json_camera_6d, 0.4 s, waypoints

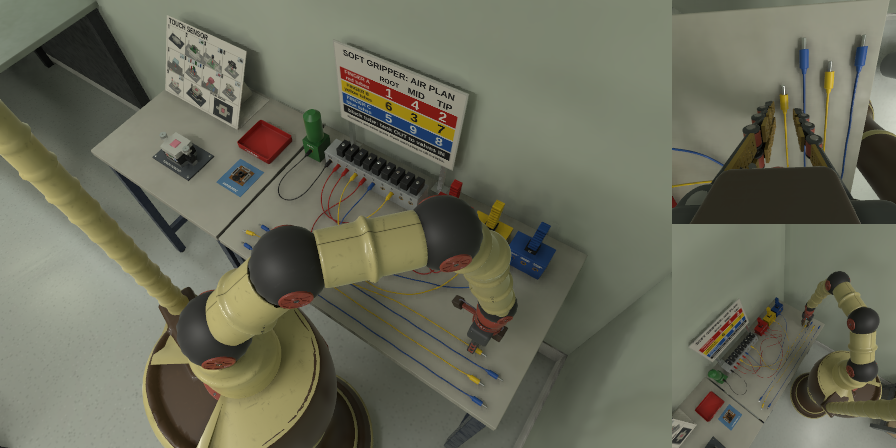R 375 318 1233, 9 53 85, -61 70 -37, 27. Base. Camera 2135, -9 -52 -85
{"arm": {"position": [0.375, 0.318, 1.233], "rotation": [0.786, 0.486, -0.382, -0.612, 0.698, -0.371], "gripper": 0.027}, "base": [0.000, 0.000, 0.000]}

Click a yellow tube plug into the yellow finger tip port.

{"arm": {"position": [0.378, 0.334, 1.257], "rotation": [0.791, 0.480, -0.379, -0.605, 0.706, -0.368], "gripper": 0.027}, "base": [0.000, 0.000, 0.000]}
